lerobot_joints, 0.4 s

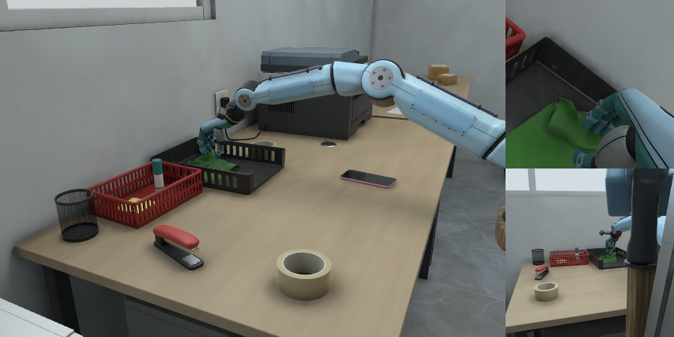R joints 14 61 29 47 -37 34 15, 1155 -99 55, 12 -1 -99, 99 -3 12, 30, tips 15 25 124, 21 68 125, 4 71 125, -12 71 121, -28 72 109. Torso joints 413. Camera 422 1000 483, 44 -83 -35, -89 -46 -2
{"j1.pos": 14.3, "j2.pos": 61.0, "j3.pos": 28.9, "j4.pos": 46.8, "j5.pos": -36.7, "j6.pos": 33.8, "j7.pos": 15.2, "grip.pos": 31, "thumb_x.pos": 15.1, "thumb_y.pos": 24.7, "thumb_z.pos": 124.2, "index_x.pos": 20.6, "index_y.pos": 68.1, "index_z.pos": 125.4, "middle_x.pos": 4.4, "middle_y.pos": 70.6, "middle_z.pos": 125.4, "ring_x.pos": -12.4, "ring_y.pos": 70.6, "ring_z.pos": 121.4, "little_x.pos": -27.7, "little_y.pos": 71.8, "little_z.pos": 109.2, "t1.pos": 412.9}

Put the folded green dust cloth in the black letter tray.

{"j1.pos": 14.4, "j2.pos": 62.0, "j3.pos": 28.0, "j4.pos": 48.5, "j5.pos": -37.3, "j6.pos": 30.1, "j7.pos": 15.9, "grip.pos": 20, "thumb_x.pos": 15.1, "thumb_y.pos": 29.9, "thumb_z.pos": 123.9, "index_x.pos": 20.6, "index_y.pos": 63.7, "index_z.pos": 125.4, "middle_x.pos": 4.4, "middle_y.pos": 65.5, "middle_z.pos": 125.4, "ring_x.pos": -12.4, "ring_y.pos": 65.6, "ring_z.pos": 121.4, "little_x.pos": -27.7, "little_y.pos": 67.5, "little_z.pos": 109.2, "t1.pos": 412.9}
